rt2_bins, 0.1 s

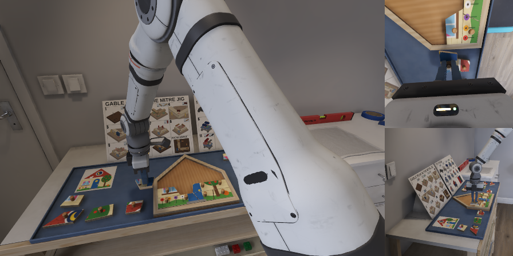R 530 251 89, 0 0 -100, -100 -5 0, 11. Camera 22 165 548, 87 -15 -47, -17 -98 -1

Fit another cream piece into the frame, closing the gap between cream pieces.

0 126 109 128 128 128 128 254
